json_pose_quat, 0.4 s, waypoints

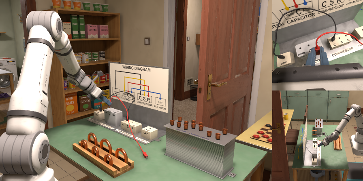R 590 319 957, 69 -17 -70, -24 -97 0, 11. Base. Camera -118 -631 1296, 67 70 -23, 72 -69 -1
{"arm": {"position": [0.590, 0.319, 0.957], "rotation": [0.046, 0.915, -0.114, 0.385], "gripper": 0.011}, "base": [0.000, 0.000, 0.000]}

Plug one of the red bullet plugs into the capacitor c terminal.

{"arm": {"position": [0.631, 0.341, 0.963], "rotation": [0.004, 0.885, -0.011, 0.465], "gripper": 0.000}, "base": [0.001, 0.000, 0.000]}
